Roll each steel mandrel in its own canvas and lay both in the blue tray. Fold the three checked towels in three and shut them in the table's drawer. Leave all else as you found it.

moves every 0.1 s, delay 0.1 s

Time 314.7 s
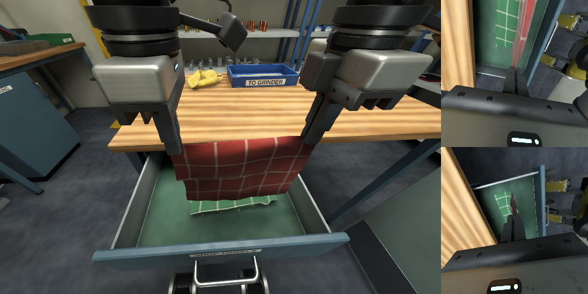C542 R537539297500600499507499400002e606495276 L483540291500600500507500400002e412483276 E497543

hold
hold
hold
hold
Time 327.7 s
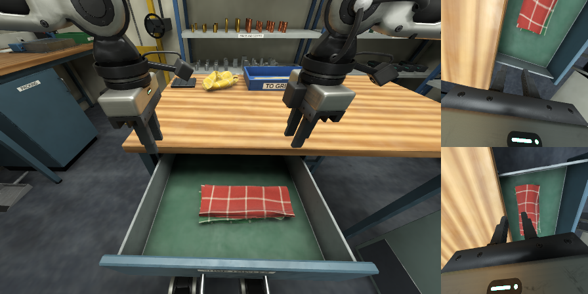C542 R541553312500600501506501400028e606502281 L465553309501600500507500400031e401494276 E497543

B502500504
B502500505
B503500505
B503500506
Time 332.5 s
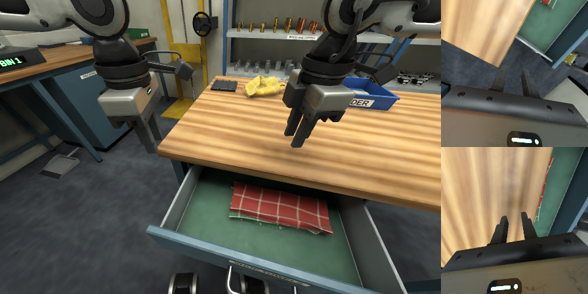C543 R541553312500600500506500400028e605501284 L466554308501600499507499400031e400494275 E497543

hold
hold
hold
hold
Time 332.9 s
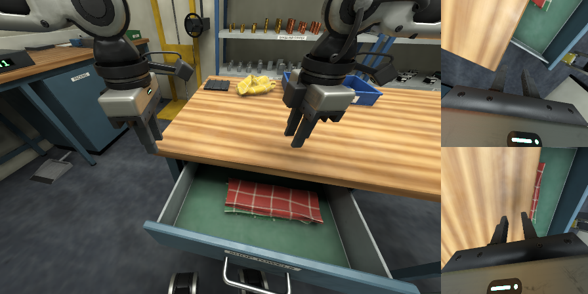C542 R541553312500600501506501400028e606502281 L465553309501600500507500400031e401494276 E497543

hold
hold
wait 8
R500499502500501500500
R501498504501502500503
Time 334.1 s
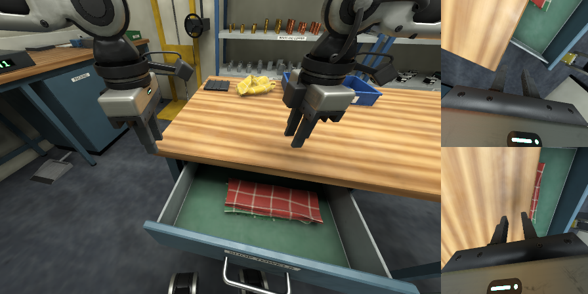C542 R541553312500600501506501400028e606502281 L465553308501600500507500400031e401494276 E497543

R502497507501504500500
R503496509502506500500
R503495513503507500500
R504494516503509500503
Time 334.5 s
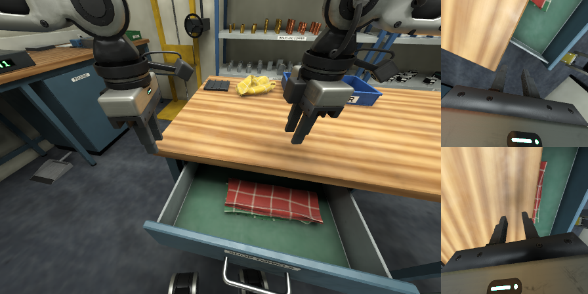C542 R541552315500600503501503400031e606501281 L465553308501600500507500400031e401494276 E497543

R505493519503511500500
R506491521504512501500
R506491524505513501500
R506491525505514501505
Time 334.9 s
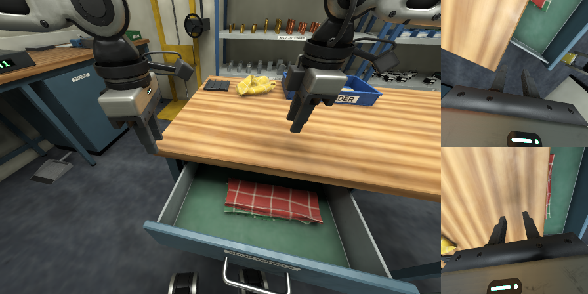C542 R543549323500600508485507401034e605500281 L465553308501600500507500400031e401494276 E497543

R506490527505515502500
R507490528506515502500e495494501
R507490529506516502500
R507490530506516503504
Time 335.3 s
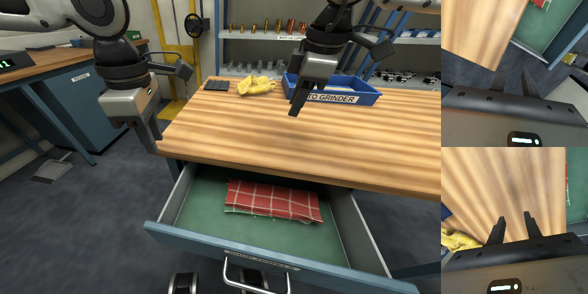C542 R546545335500599515464514408039e603499282 L465553308501600500507500400031e401494276 E497543

R507491531506516503500
R508492532507516503500
R507492532507516504500
R507493531506516504500
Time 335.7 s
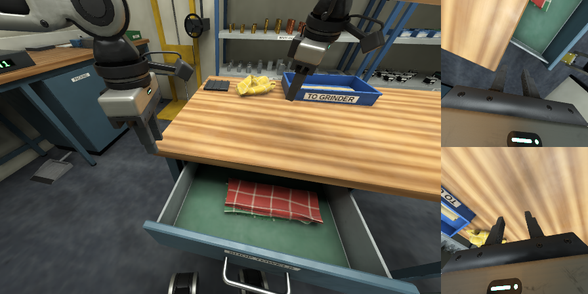C542 R549540348500597524442520421043e600498285 L465553308501600500507500400031e401494276 E497543

R507494531506516505500
R507495530507515505503
R506496529506514505500
R506497529506513504500
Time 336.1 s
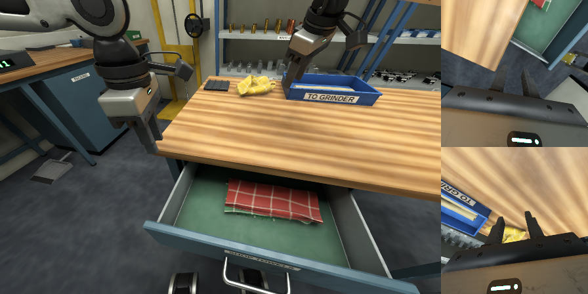C542 R553538361500595533424521439046e596498288 L465553308501600500507500400031e401494276 E497543

R505500530507513505500e490500507
R505502531507514506500
R505503535507514506500
R505506538508515507500
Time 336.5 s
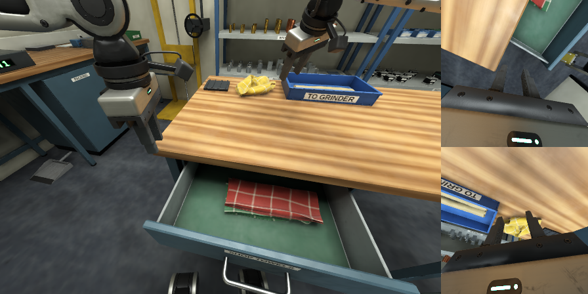C542 R555537376500591542410519460046e590500293 L465553308501600500507500400031e401494276 E497543

R504509540509515508500
R504509540509515508500
R503509538508514508500
R503509536508512508500
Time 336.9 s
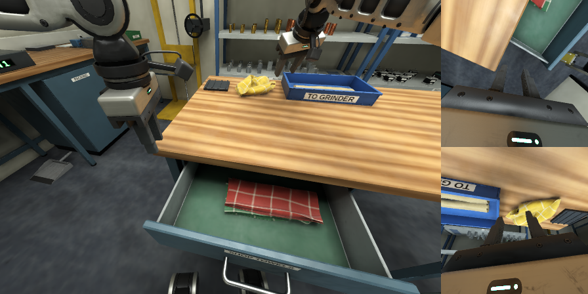C542 R557541391501586551403512481046e584504297 L465553308501600500507500400031e401494276 E497543

R502508532507511507500
R502507527506509506500
R500505519505506504500
R501503512503504503500
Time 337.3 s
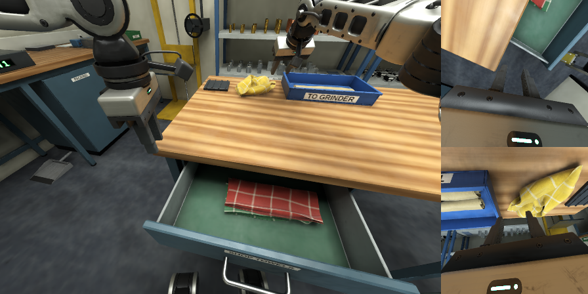C542 R558544406501580560400502499046e573511304 L465553308501600500507500400031e401494276 E497543

R501501506502502502500
hold
hold
hold
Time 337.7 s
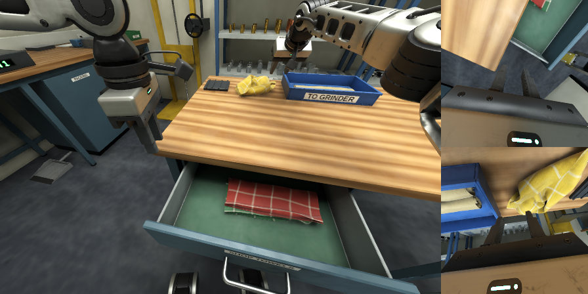C542 R558545408501579562400500502046e572512304 L465553308501600500507500400031e401494276 E497543

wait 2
R499500501
R499499501
hold
R500500500
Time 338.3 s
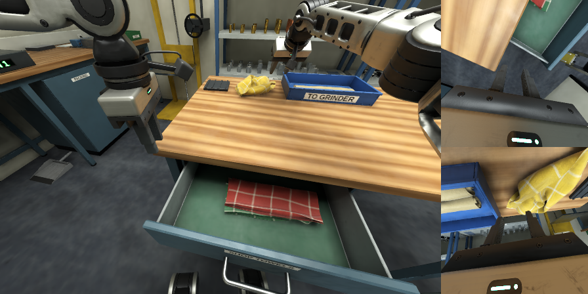C542 R558545408501579562400500502046e571512304 L465553308501600500507500400031e401494276 E497543

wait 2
R500503502
R500506504501501500500
R499509507503502500500
R499512510504502499500
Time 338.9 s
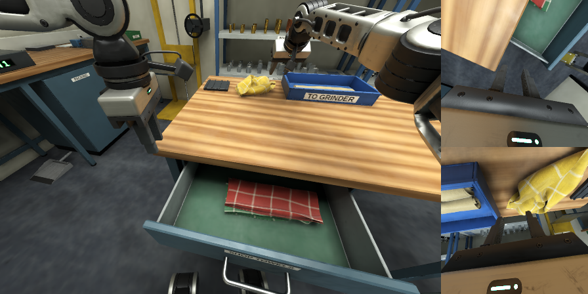C542 R558547410501578563400500503046e571513305 L465553308501600500507500400031e401494276 E497543

R499515512504501499500
R499517513505502500500
R499515512505502500500
R499514511504502500500
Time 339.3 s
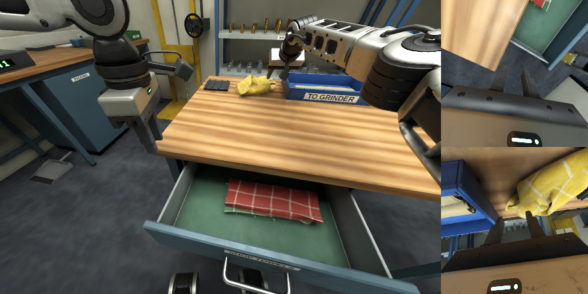C542 R558552414503574567400500505046e568517306 L465553308501600500507500400031e401494276 E497543

R500510508503501500500
R500507505502501500500
R501503503
hold
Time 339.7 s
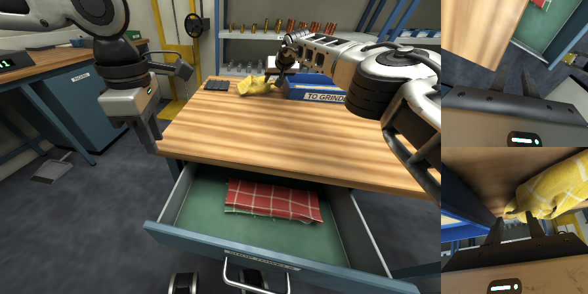C542 R557557418505571570400500507046e564521308 L465553308501600500507500400031e401494276 E497543

hold
hold
hold
R500502499
R499504498
